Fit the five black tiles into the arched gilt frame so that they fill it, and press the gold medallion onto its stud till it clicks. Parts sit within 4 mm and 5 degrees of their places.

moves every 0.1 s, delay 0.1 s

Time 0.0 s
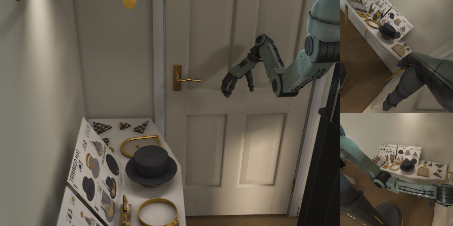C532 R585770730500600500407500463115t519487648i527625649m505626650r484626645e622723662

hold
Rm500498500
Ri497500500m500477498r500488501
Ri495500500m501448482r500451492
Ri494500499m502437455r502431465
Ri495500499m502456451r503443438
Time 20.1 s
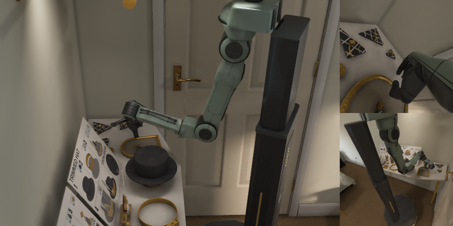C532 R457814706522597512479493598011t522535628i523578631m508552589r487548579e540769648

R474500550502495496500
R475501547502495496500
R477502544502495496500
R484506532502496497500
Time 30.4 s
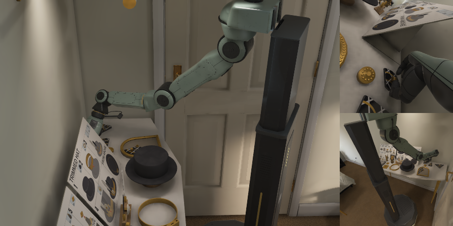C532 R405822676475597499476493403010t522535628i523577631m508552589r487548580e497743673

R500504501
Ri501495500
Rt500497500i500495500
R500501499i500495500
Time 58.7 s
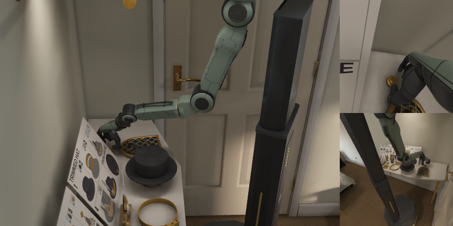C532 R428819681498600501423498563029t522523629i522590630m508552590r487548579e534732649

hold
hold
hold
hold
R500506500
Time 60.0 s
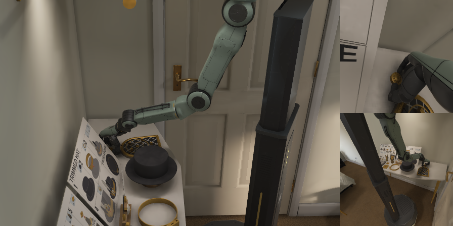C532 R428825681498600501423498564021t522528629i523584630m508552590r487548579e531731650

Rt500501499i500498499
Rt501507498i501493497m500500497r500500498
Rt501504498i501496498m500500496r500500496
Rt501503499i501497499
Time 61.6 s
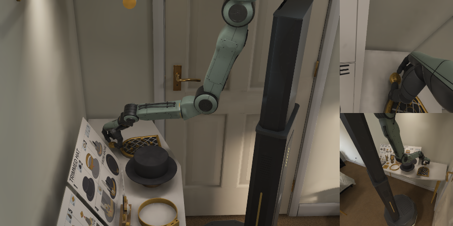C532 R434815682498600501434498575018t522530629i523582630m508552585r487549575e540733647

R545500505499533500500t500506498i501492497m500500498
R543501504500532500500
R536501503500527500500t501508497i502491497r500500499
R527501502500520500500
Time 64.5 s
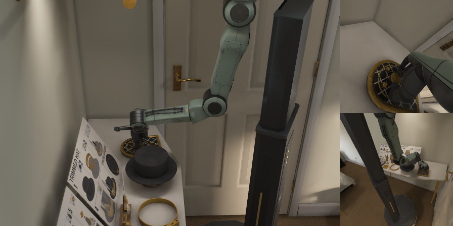C532 R461818685503600501498499600019t522530629i523581631m508554575r487551568e546734645

R500503500t501514495i503486494
R500506500t501516494i503484493
R500508500t501517493i503483492
R500510500499500500500t502519492i503481491
R501512500t502519493
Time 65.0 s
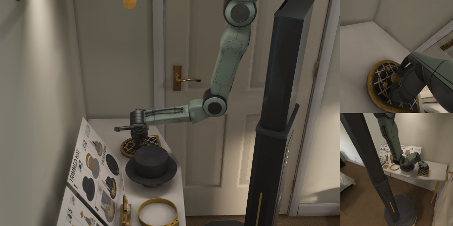C532 R461819685502600501498499600019t522530629i523582630m508554575r487551568e546734645

R500513500i503481492
R500513500
hold
hold
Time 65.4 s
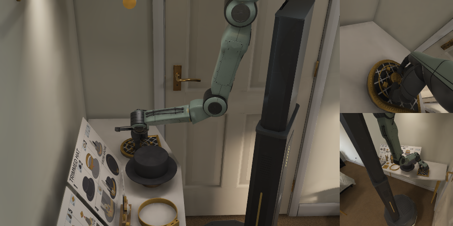C532 R461819685501600501498499600019t521530628i523582629m508554575r487551568e546734645

R500508500
R501504500
R501500500
R501496500
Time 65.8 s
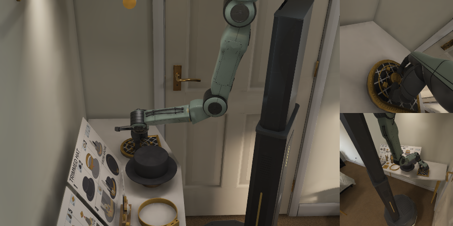C532 R461819685502600501498499600019t522530629i523582630m508554575r487551568e546735645

hold
R500497499t502517492i503483492
Rt502519491i503481491
hold
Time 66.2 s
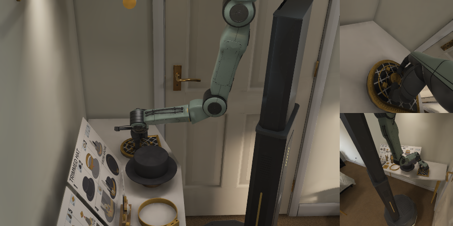C532 R461819685503600500498500600019t522530630i523581631m508554575r487551568e546735645

hold
R500499499t501510496i502490496
R500500499t500499500i500499500
Ri500501500
hold
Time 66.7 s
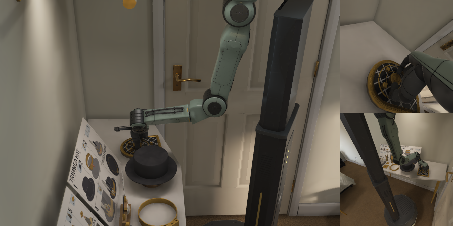C532 R461819685502600501498499600019t522530630i523582631m508554575r487551568e546734645

Rt500498500i500502500
R501497500t500498500
R502488500t500495500i499506500m500500501r500500501
R504476499t499492502i498508501m500499506r500498505
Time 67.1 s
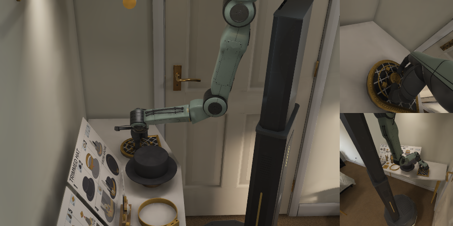C532 R462818685503600501498500600022t522528630i523584631m508554575r487551568e547735645

R510464496i498507503m500499507r500499506
R519458492m500500507r500499507
R526457489i500501501m499500507r500499506
R530461487m499500506r500498505
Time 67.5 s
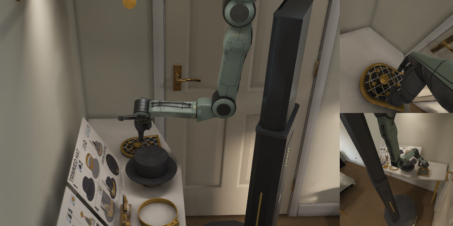C532 R468801682502600501498499600033t521520632i521592634m508553584r487550575e555736644

R528470488m500499504r500499503
R522479491m500500502
R514487494r500500501
R507493497m500500501
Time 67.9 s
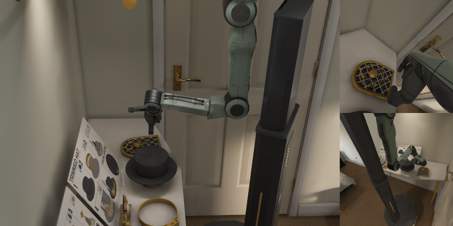C532 R479789678502600501498499600033t521520632i521592633m508552589r487548579e568736643

R503498499
hold
R500500500
hold
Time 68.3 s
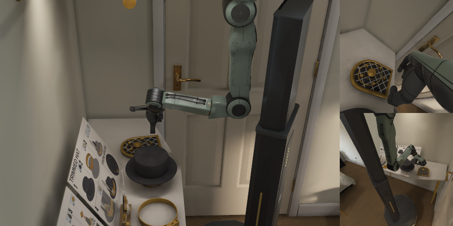C532 R480788677502600501498499600033t521520632i521592633m508552590r487548580e570735643

hold
hold
hold
hold
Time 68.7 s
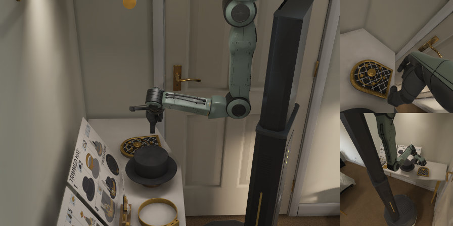C532 R480788677502600500498500600033t521520632i521592633m508552590r487548580e569735643

hold
hold
hold
hold
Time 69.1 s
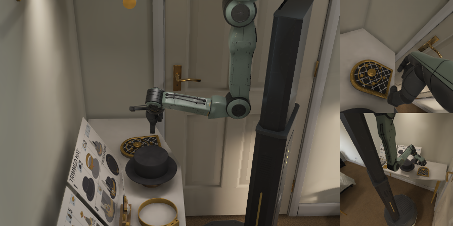C532 R480788677502600500498500600033t521520632i521592633m508552590r487548580e569735643

done
